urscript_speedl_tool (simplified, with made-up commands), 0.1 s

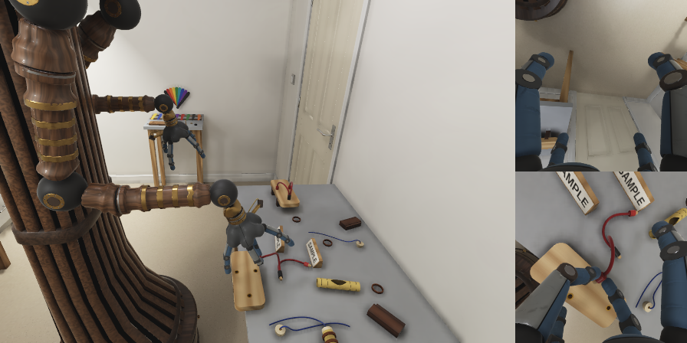R 47 670 693, 42 90 8, 18 0 -98, 10, tips 0 -14 178, 115 0 177, 0 15 178, -115 0 177. L -343 568 1290, 19 94 29, -94 8 34, 195, tips 0 110 179, 110 0 179, 0 -110 179, -110 0 179. Base. Camera 757, 3 45 89, 100 -6 0

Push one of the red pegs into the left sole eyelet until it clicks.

right: speedl(in_tool([-0.093, -0.009, 0.045, -0.01, 0.78, 0.00]), a=5)
right: rq_move(255)
right: set_thumb([0.000, 0.000, 0.000])
right: set_index([0.000, 0.000, 0.000])
right: set_middle([0.000, 0.000, 0.000])
right: set_ring([0.000, 0.000, 0.000])
left: speedl(in_tool([0.000, 0.000, 0.000, 0.00, 0.00, 0.00]), a=5)
left: rq_move(0)
left: set_thumb([0.000, 0.000, 0.000])
left: set_index([0.000, 0.000, 0.000])
left: set_middle([0.000, 0.000, 0.000])
left: set_ring([0.000, 0.000, 0.000])
set_base([0.000, 0.000, 0.00])
